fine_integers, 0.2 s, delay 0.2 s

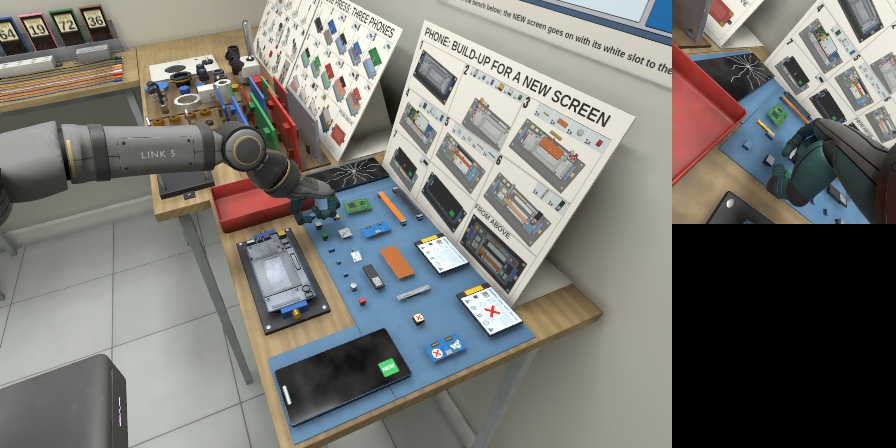R 531 314 24, 0 0 -100, 99 -10 0, 6, tips 14 26 90, 15 53 91, 5 36 62. Base. Camera 366 -216 508, 26 70 -66, 92 -39 -5
53055,31365,2418,-23302,-21069,85,590,1439,2593,9033,1495,5261,9136,519,3625,6229,0,0,0

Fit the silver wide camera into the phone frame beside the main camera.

53467,31927,1359,-23304,-21070,82,557,1450,2584,9025,1484,5327,9135,513,3633,6249,-2,23,-3
